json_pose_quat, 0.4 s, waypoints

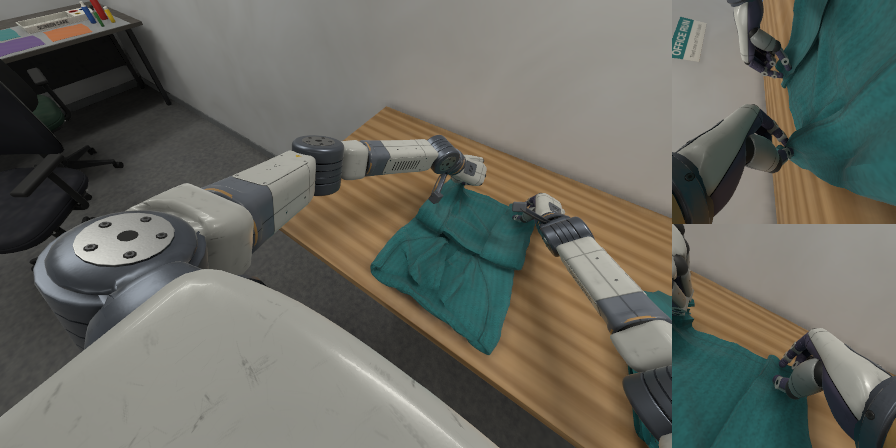R 805 -86 24, 36 26 -90, 93 1 37, 6, tips 15 32 124, 16 62 125, 7 44 74, -10 40 66, -21 39 60. L 792 95 51, 59 19 -79, -35 93 -4, 0, tips 15 -38 123, 17 -54 124, 7 -45 62, -10 -43 56, -22 -42 51. Base. Head 39 54. Camera 107 46 609, 46 37 -81, 63 -78 0
{"right": {"position": [0.805, -0.086, 0.024], "rotation": [0.041, 0.666, 0.710, 0.223], "gripper": 0.006, "thumb": [0.015, 0.032, 0.124], "index": [0.016, 0.062, 0.125], "middle": [0.007, 0.044, 0.074], "ring": [-0.010, 0.040, 0.066], "little": [-0.021, 0.039, 0.060]}, "left": {"position": [0.792, 0.095, 0.051], "rotation": [0.324, -0.178, 0.928, 0.039], "gripper": 0.000, "thumb": [0.015, -0.038, 0.123], "index": [0.017, -0.054, 0.124], "middle": [0.007, -0.045, 0.062], "ring": [-0.010, -0.043, 0.056], "little": [-0.022, -0.042, 0.051]}, "base": [0.000, 0.000, 0.000], "head": [0.677, 0.947]}

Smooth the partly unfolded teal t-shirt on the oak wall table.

{"right": {"thumb": [0.014, 0.032, 0.125], "index": [0.015, 0.061, 0.125], "middle": [0.006, 0.044, 0.074], "ring": [-0.010, 0.040, 0.065], "little": [-0.021, 0.040, 0.060]}, "left": {"position": [0.793, 0.091, 0.054], "thumb": [0.020, -0.073, 0.105], "index": [0.023, -0.021, 0.105], "middle": [0.006, -0.045, 0.062], "little": [-0.021, -0.042, 0.051]}}
